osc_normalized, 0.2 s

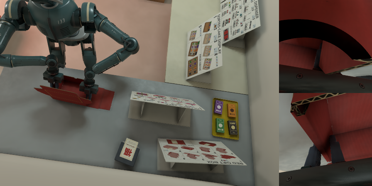R 433 -19 53, 52 -11 -85, 21 98 0, 19. L 496 196 20, 55 -11 -82, 20 98 0, 2. Base. Camera 927 428 1313, -35 8 -93, 2 100 8

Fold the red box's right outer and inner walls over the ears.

[-0.002, -0.011, -0.003, 0.001, -0.006, -0.011, 0.83, 0.000, 0.000, 0.000, 0.000, 0.000, 0.000, 1.00, 0.000, 0.000, 0.000]
